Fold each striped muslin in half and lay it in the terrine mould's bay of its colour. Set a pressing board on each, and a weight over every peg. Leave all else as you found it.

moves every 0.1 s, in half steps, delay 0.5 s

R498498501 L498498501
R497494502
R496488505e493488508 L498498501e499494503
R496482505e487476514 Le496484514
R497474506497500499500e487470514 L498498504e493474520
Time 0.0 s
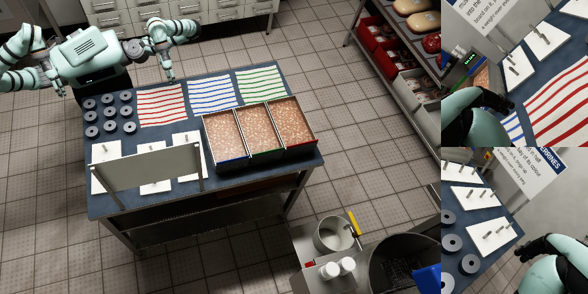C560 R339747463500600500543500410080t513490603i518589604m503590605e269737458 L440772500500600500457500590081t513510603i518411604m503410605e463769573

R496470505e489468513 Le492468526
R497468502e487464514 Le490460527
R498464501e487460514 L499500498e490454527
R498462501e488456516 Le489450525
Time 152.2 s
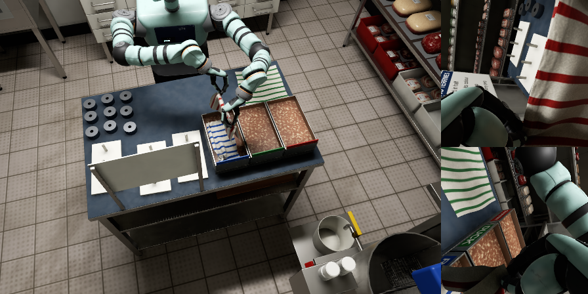C560 R500753461512587453597501525000t515537602i517549604m506541605e404730490 L511753420512586451597501525000t512464602i516453605m504452603e540747509

hold
R495496503 L495496503
R493496504 L492496502
hold
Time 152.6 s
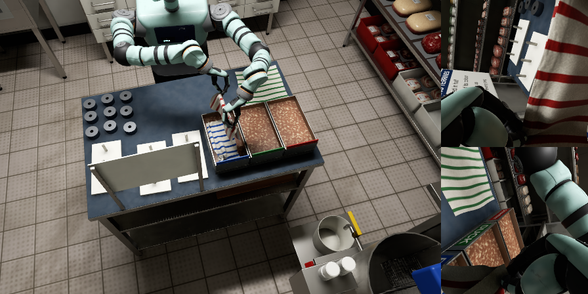C560 R500753461512587452597500525000t515537602i517549604m506541605e404730490 L511753420513586451597500526000t512464602i516453605m504452603e540747509

hold
hold
hold
B500503500
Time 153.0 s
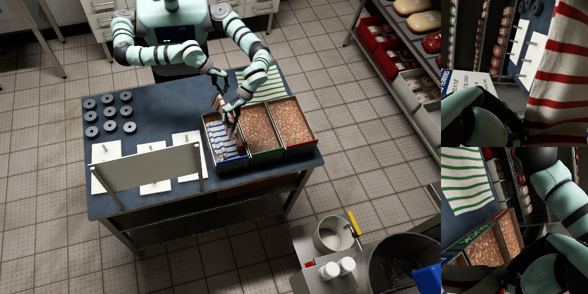C560 R500753461512587452597500525000t515537602i517549604m506541605e403730490 L511753420513586451597500526000t512464602i516453605m504452603e540747509

R497496502 B499512499
B497523498
B496534498
L511498507498500501500 B495544498
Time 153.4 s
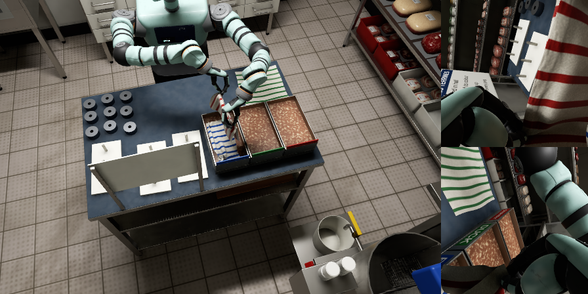C560 R500753461512587452597500525000t515537602i517549604m506541605e403730490 L511753420513586451597500526000t512464602i516453605m504452603e539747509

B494551497
B494557496
B493561496
B493563496
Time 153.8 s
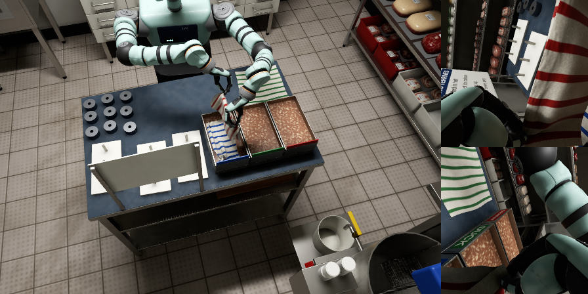C560 R505753462512587452597500525000t515537602i517549604m506541605e408730491 L515753421513586451597499526000t512464602i516453605m504452603e544747510

B493563496
L499496503 B494561496
B494556496
B494549497
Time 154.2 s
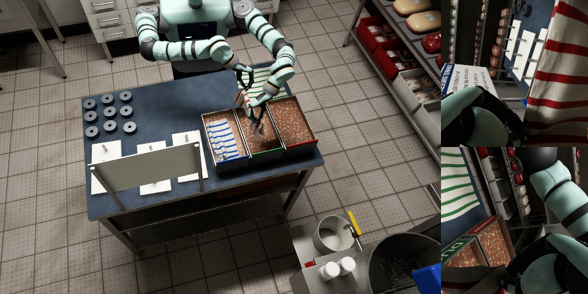C560 R531753467511587452597500523000t515537602i517549604m506541605e436730498 L541753427513586450597500524000t512464602i516453605m504452603e572747516

B495541498
B497531498
B498521499
B499509499
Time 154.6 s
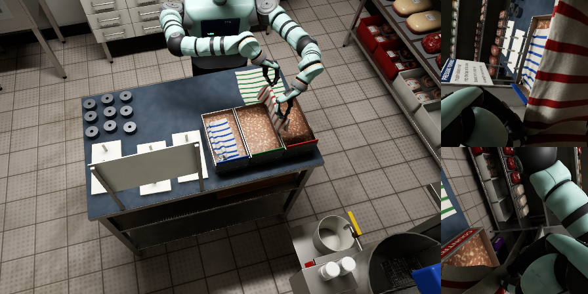C560 R555753472511587452597501522000t515537602i517549604m506541605e455730503 L564753431512586450597500523000t512464602i516453605m504452603e592747519

hold
hold
hold
hold
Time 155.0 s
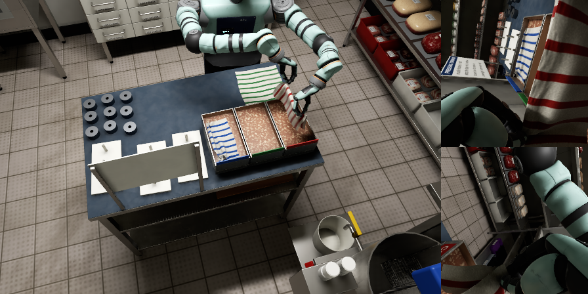C560 R571753475510587452598501522000t515537602i517549604m506541605e474730508 L580753434511586450597500523000t512464602i516453605m504452603e611747522

hold
hold
hold
hold
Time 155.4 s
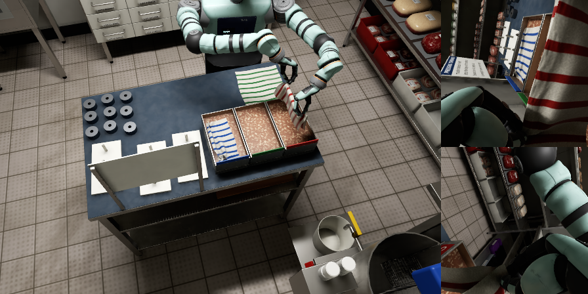C560 R569753475511587452598500521000t515537602i517549604m506541605e474730508 L578753434512586450597500522000t512464602i516453605m504452603e611747522

hold
hold
hold
hold
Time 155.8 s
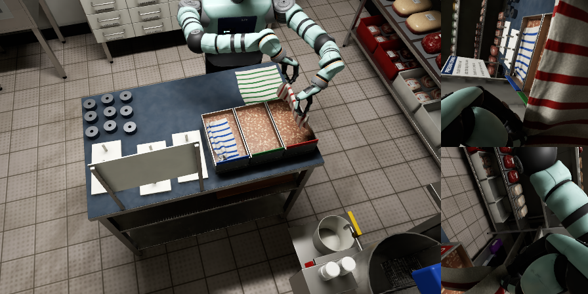C560 R571753475510587452598500522000t515537602i517549604m506541605e475730508 L580753434511586450597500522000t512464602i516453605m504452603e612747522

hold
hold
hold
hold
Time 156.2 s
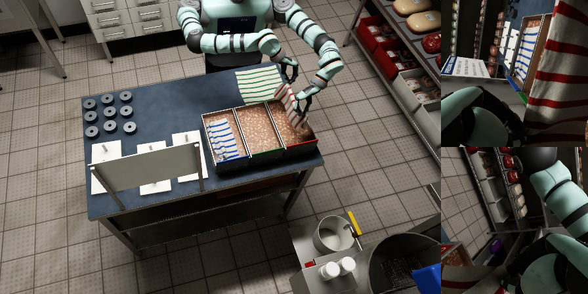C560 R570753475510587452598500521000t515537602i517549604m506541605e475730508 L579753434511586450597500522000t512464602i516453605m504452603e612747522

hold
hold
hold
hold
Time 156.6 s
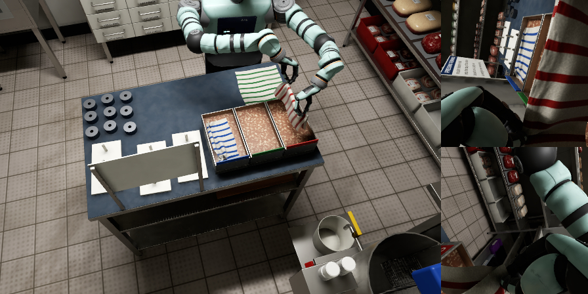C560 R570753475510587452598500521000t515537602i517549604m506541605e475730508 L579753434511586450597500522000t512464602i516453605m504452603e612747522

hold
hold
hold
hold
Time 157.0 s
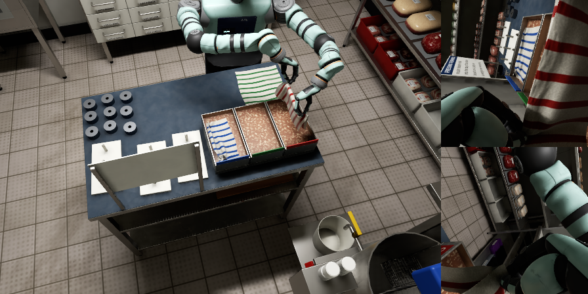C560 R570753475510587452598500521000t515537602i517549604m506541605e475730508 L579753434511586450597500522000t512464602i516453605m504452603e612747522

hold
hold
hold
hold
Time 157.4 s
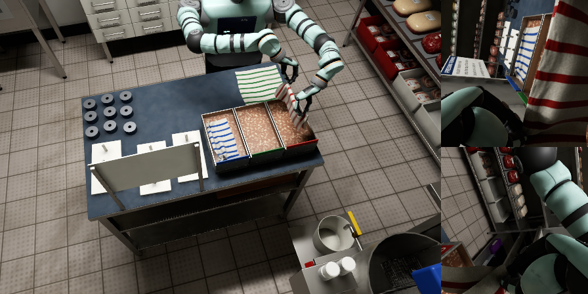C560 R570753475510587452598500521000t515537602i517549604m506541605e475730508 L579753434511586450597500522000t512464602i516453605m504452603e612747522

hold
hold
R500498500 L501498502
R503500498501500497500 L504500500
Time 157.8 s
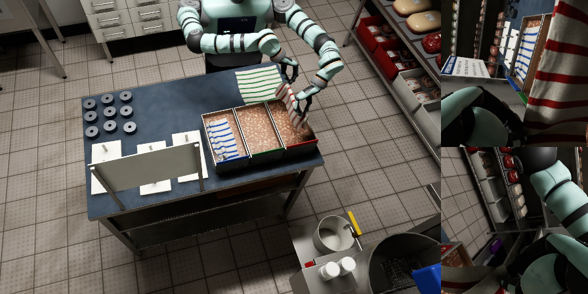C560 R570753475510587452598500521000t515537602i517549604m506541605e475730508 L579753434511586450597500522000t512464602i516453605m504452603e612747522

R510504497501498495500 L510504497499498498500
R514508492502496492500 L517508493
R519510489503496489500 L522510490500498500500
R521512488503498489500 L522510490500496500500
R520514491503498489500 L520512491
R518514492501498490500 L519512493
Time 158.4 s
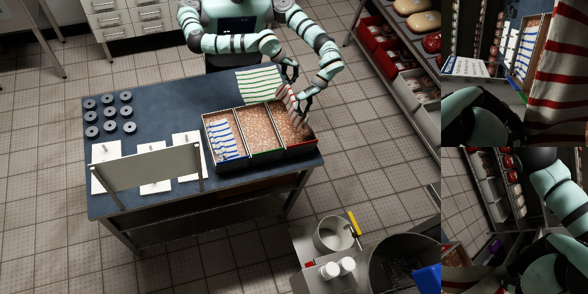C560 R571753474512587452598499522000t515537602i517549604m506541605e476731508 L580754434512586450597500523000t512464602i516453605m504452603e612747522

R513514495501498490500 L516512495
R511514498501498490500 L511514498
R508514502502500492500 L505514501500498500500
R509512504500500493500 L506512503
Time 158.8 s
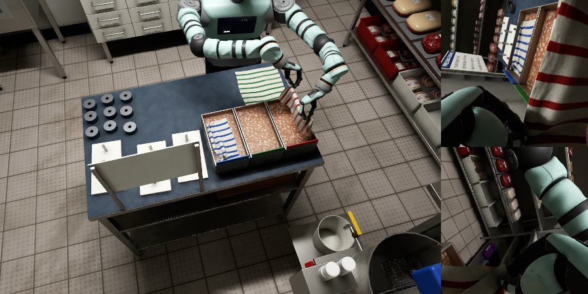C560 R576757471519587455597491524000t515537602i517549604m506541605e479737507 L586757431513586450597500525000t512464602i516453605m504452603e611747522

R509510504500500493500 L507508505
R510508506501500495500 L510506506
R510504506501500495500 L511504507
R511502507501500495500 L511502507
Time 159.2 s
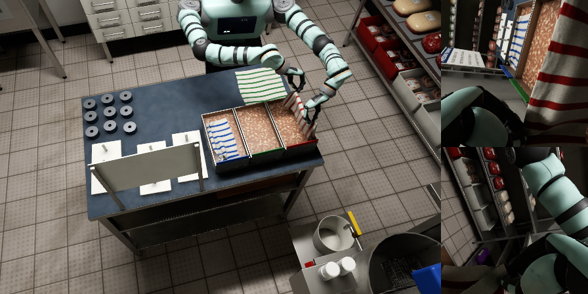C560 R580760470525586457596485525000t515537602i517549604m506541605e481740507 L589760429513586450597500525000t512464602i516453605m504452603e611748522

R511502507 L508500507
R510500506501500497500 L508500507
R506498506500500496500
L500498504
